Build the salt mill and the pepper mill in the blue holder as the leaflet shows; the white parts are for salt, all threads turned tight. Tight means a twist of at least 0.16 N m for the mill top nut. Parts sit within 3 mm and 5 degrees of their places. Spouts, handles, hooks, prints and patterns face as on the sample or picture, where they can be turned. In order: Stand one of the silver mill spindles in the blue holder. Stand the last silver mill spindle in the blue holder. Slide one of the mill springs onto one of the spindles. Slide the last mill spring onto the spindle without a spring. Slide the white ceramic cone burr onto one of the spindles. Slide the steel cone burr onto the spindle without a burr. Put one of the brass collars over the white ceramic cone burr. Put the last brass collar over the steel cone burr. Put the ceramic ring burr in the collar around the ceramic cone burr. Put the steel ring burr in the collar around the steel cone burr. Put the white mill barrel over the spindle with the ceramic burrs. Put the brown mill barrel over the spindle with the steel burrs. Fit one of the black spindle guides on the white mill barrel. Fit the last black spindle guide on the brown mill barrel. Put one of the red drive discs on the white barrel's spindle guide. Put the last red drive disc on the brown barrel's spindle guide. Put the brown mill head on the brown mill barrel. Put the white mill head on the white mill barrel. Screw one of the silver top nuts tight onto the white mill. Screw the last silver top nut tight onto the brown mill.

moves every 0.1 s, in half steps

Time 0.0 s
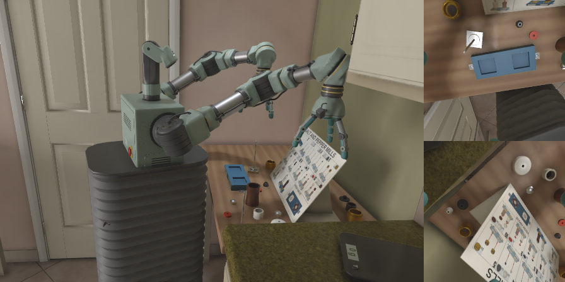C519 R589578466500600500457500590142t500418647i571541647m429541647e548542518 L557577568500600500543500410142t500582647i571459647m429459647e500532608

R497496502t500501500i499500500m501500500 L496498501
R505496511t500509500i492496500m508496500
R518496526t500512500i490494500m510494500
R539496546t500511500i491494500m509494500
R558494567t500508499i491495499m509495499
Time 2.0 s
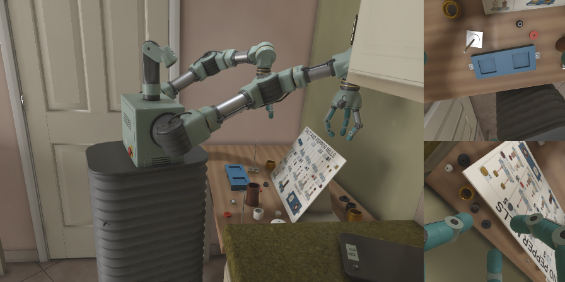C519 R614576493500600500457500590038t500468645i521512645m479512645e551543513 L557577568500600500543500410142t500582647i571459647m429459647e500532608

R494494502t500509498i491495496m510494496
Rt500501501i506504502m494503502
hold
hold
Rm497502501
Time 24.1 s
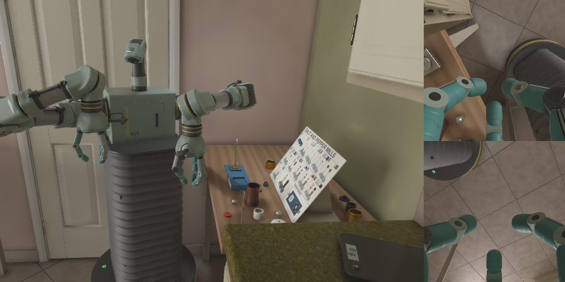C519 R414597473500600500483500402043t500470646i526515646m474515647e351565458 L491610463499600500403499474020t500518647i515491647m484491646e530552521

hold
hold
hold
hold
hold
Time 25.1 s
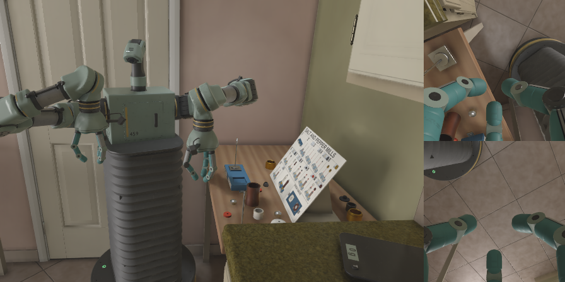C519 R413598472500600501483501402043t500470646i526515646m474515647e350565458 L502604461500600500403500474020t500518647i515491647m484491646e533549524

L643486490500498500500
L643500490
L636510490
L612520494
L584526496
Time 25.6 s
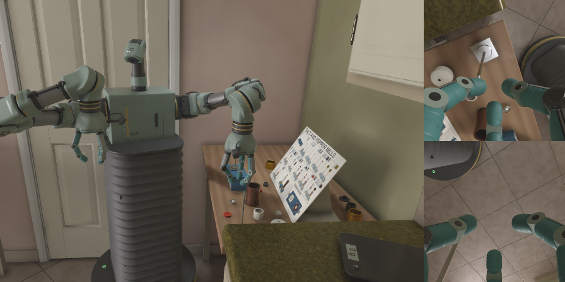C519 R413598472500600501483501402043t500470646i526515646m474515647e351565458 L528606458499600500404499473020t500518647i515491647m484491646e538550528

L548520499
L523510501
hold
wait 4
L498498501
L497498502
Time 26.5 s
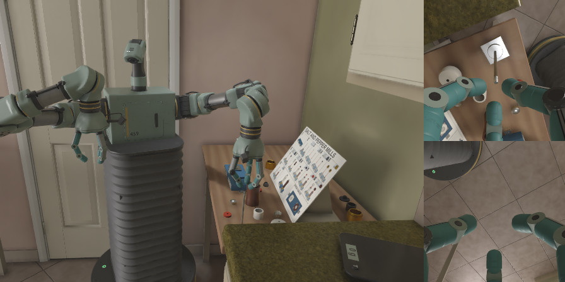C519 R413598472500600501483501402043t500470646i526515646m474515647e350565458 L533608458500600500404500473020t500518647i515491647m484491646e540552529

hold
hold
L499498503
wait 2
L499512503
L499526503
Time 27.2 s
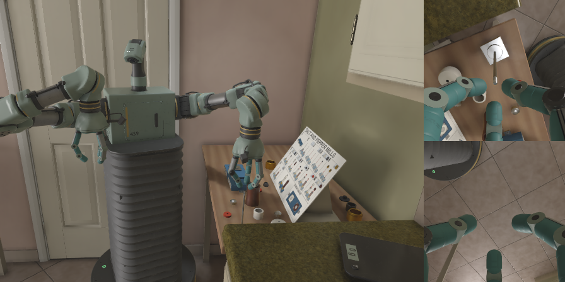C519 R413598472500600501483501402043t500470646i526515646m474515647e350565458 L533608458500600500404500473020t500518647i515491647m484491646e539552529

L501540502
L501544502
L501546504
L501546504
L501546504
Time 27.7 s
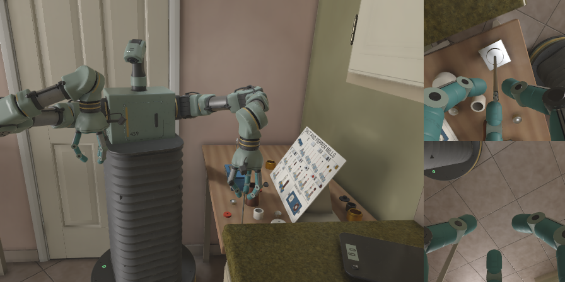C519 R413598472500600501483501402043t500470646i526515646m474515647e350565458 L533617458500600500404500473020t500518647i515491647m484491646e541558528

L499548503
L499548503
L499546503
L499544503
L499538503
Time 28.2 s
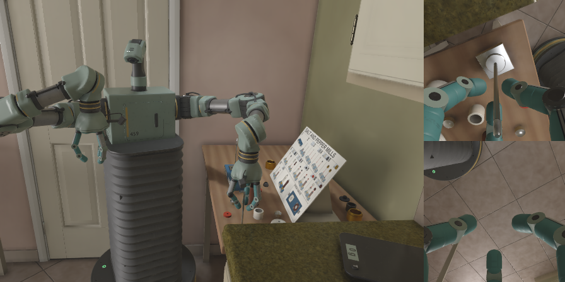C519 R413598472500600501483501402043t500470646i526515646m474515647e350565458 L533627458500600500404500473020t500518647i515491647m484491646e543564528

L499526503
hold
hold
hold
hold
Lt500495500i495503500m503502501
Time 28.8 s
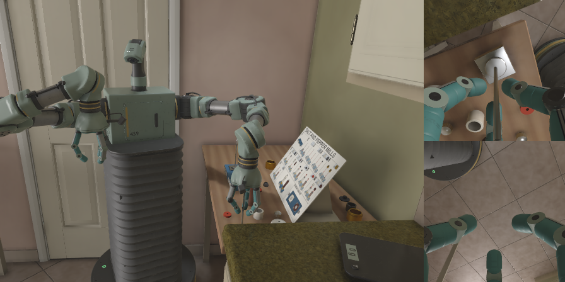C519 R413598472500600501483501402043t500470646i526515646m474515647e350565458 L533631458500600500404500473020t500517647i515491647m484491646e543566528

hold
Lt500495500i495503499m504503500
Lt500495500i495504500m505503500
Lt500495500i495503500m505503500
Lt500495500i495503500m505503500
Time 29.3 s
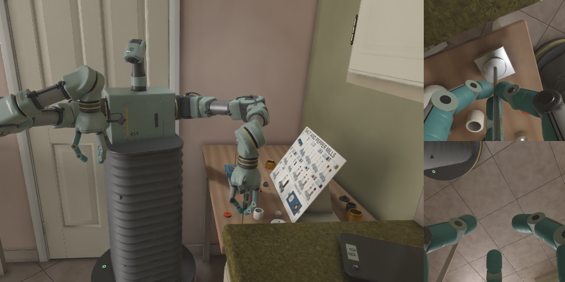C519 R413598472500600501483501402043t500470646i526515646m474515647e350565458 L533631458500600500404500473004t500510647i508495647m490494648e543566528

Lt500499499m502501499
Lt500494496i492504495m509505494
Lt500488493i486508490m515509489
Lt500487493i485509489m516510489
L498494504
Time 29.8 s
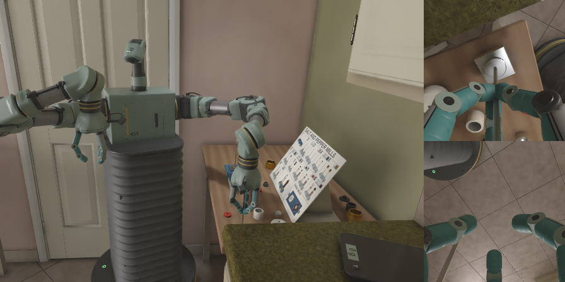C519 R413598472500600501483501402043t500470646i526515646m474515647e350565458 L533631458500600500404500473000t500508646i505497646m492494646e543566528

L498490504i487507491m515511490
L498482504
L497474507
L492464517
L485456532500502500500
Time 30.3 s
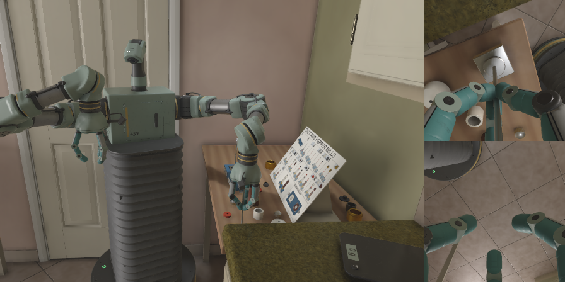C519 R413598472500600501483501402043t500470646i526515646m474515647e350565458 L532627459500600500404500474000t500508646i505497646m492494646e543564529

L480450552t500486492i485508490m517513488
L474450571500502500500t500484491i483509488m519514486
L470452591500504500500t500483490i481510486m521515484
L468458609e547482572
L471466624500506500500
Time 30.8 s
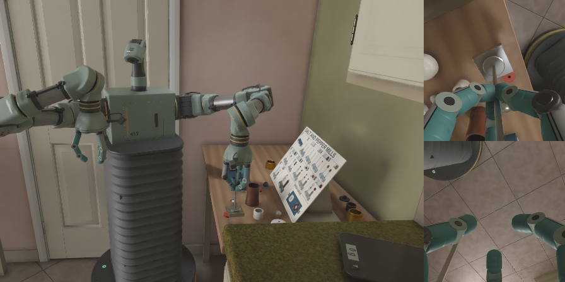C519 R413598472500600501483501402043t500470646i526515646m474515647e350565458 L527619475500600500403500476000t500508646i504498645m492495646e550558540

L476474632
L483482635503506501500
L490486638503506501500
L498492639503506501500i482509487m521516484
L507494638501506502500
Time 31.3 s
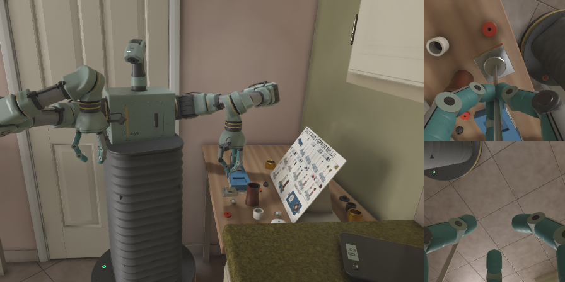C519 R413598472500600501483501402043t500470646i526515646m474515647e350565458 L524616502501600500402500480000t500508646i504498645m492495646e561557560

L516498637501506502500
L523502637
L531506634502506499500
L537508629
L542510619502504499500t500483489i483509487m521517483
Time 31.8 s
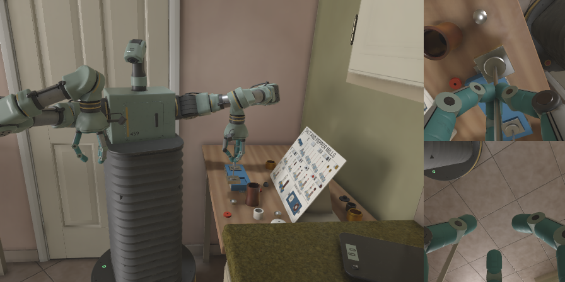C519 R414598473500600501483501402043t500470646i526515646m474515647e350565458 L530617529501600500401500483000t500508646i504498645m492495646e567561586

L544514608
L541516593501502502500
L536514575
L527512554
L519508535
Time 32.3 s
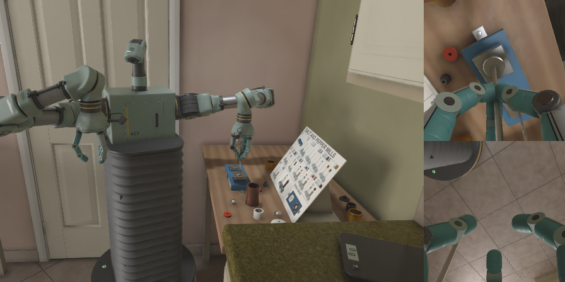C519 R414597473500600501483500402043t500470646i526515646m474515647e351565458 L538621546499600500401499484000t500508646i504498645m491495646e567570608

L511506519
hold
hold
hold
hold
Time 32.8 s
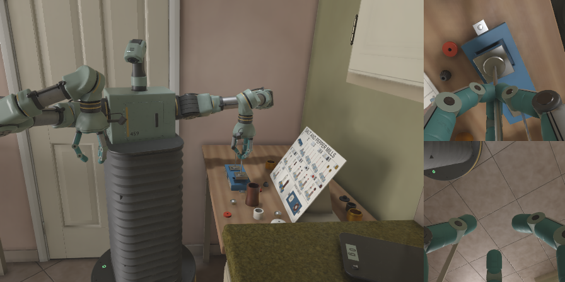C519 R414598473500600501483501402043t500470646i526515646m474515647e351565458 L539621547500600500401500484000t500508646i504498645m491495646e566572611

hold
Lt499483490i483508489m520518483
L497494499
hold
hold
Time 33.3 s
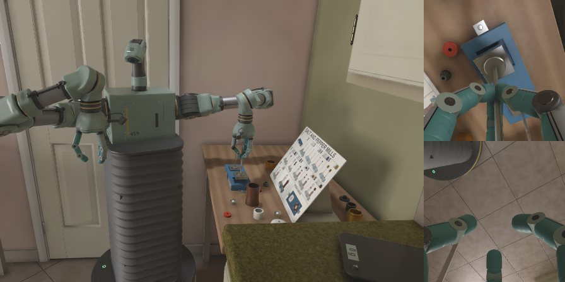C519 R414598473500600501483500402043t500470646i526515646m474515647e351565458 L539621547500600500401500484000t500508646i504498645m491496646e566571611

hold
L498496501499502498500
L497498499t499482489i484508488m521517482
L497502499499504498500
L496504501500504500500
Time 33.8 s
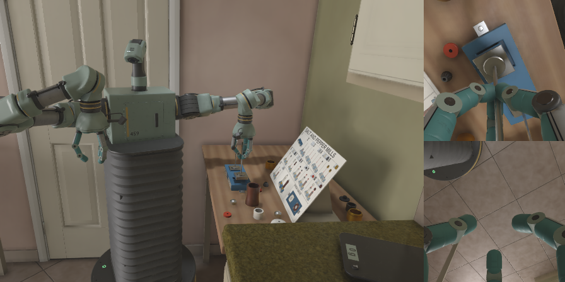C519 R414598473500600501483500402043t500470646i526515646m474515647e351565458 L539622547500600500401500486000t500508646i504498645m491496646e566571611

L496504501500506500500
L496504501t499482489i485508489
L497504499500504500500
L497504499t499482489
L497504499500502500500t499482489
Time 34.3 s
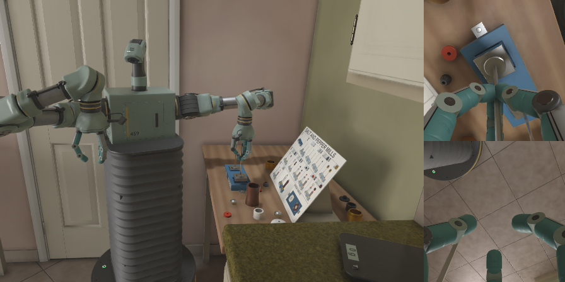C519 R414598473500600501483500402043t500470646i526515646m474515647e351565458 L539623546500600500401500489000t500508646i504498645m491496646e566572611

L497504499t499482489
L497506502t499482489i486508490
L497506502t499482489
L498506501t499482489
L498508501t499482489
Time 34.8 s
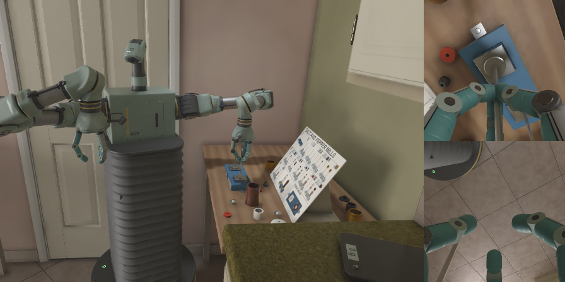C519 R414598473500600501483500402043t500470646i526515646m474515647e351565458 L539625546500600500401500489000t500508646i504498645m491496646e566572611

L498508501t499482489
L498508501t499482489
L497506502t498482489i486507490
L497504502t498482489
L497504502t498482489
Lt498482489
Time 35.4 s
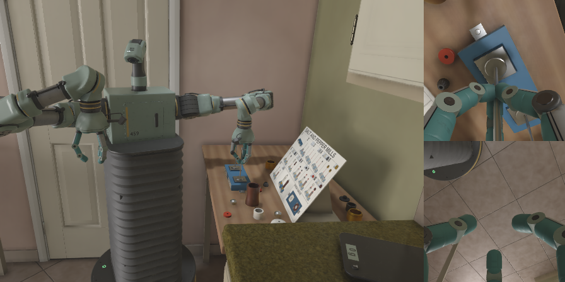C519 R414598473500600501483500402043t500470646i526515646m474515647e351565458 L539627546500600500401500489000t500508646i504497645m491495646e566573611

L498496501t498482489
Lt498483489i486508491
Lt498482489
Lt498482489
Lt498482489
Lt498482489
L497498502t499488493i491505494m515512489
Lt500497499i498501499m504503498
Lt500501500i501499500m499500500
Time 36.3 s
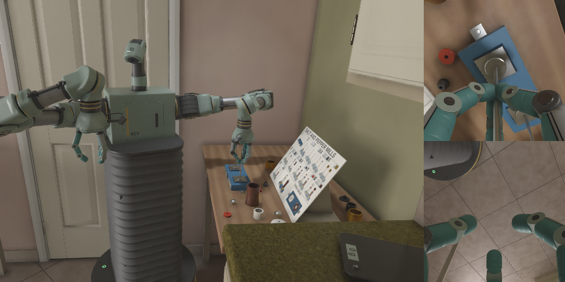C519 R414598473500600501483500402043t500470646i526515646m474515647e351565458 L539627546500600500401500489000t500508646i505497646m491495646e566573611

Lt500502500i502499500m498499500
Lt500503500i503499500m497499500
L499498503t500505500i506497500m496498500
Lt500508500i508495500m494497500
Lt500506500m496498500
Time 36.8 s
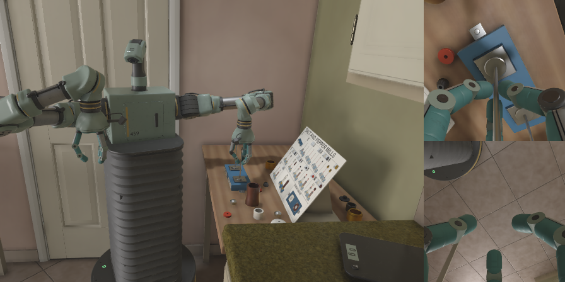C519 R414598473500600501483500402043t500470646i526515646m474515647e351565458 L539627546500600500401500489012t500515646i511494646m486492646e566573611

Lt500503500m498499500
hold
L498490501
L498470501
L498446501
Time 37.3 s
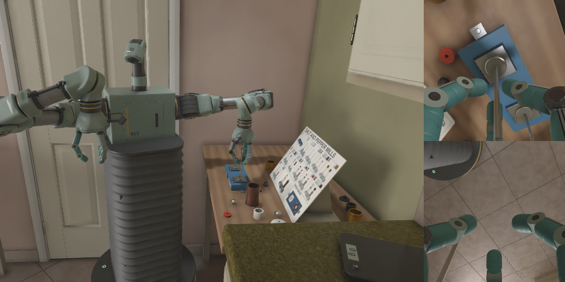C519 R414598473500600501483500402043t500470646i526515646m474515647e351565458 L539626546500600500401500489019t500518646i515491646m484491646e566573611

L497420502
L497406502
L497412502
L498432501
L498460501
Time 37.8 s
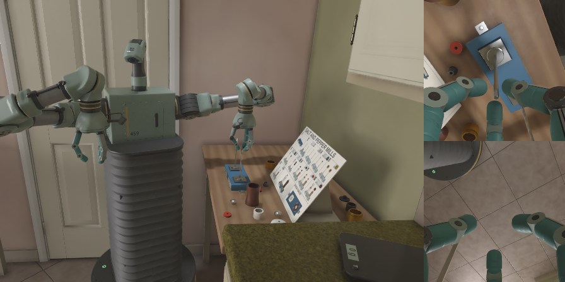C519 R414598473500600501483500402043t500470646i526515646m474515647e351565458 L539610546500600500401500489019t500518646i515491646m484491646e566568609

hold
hold
L498496501
hold
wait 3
Le503508493
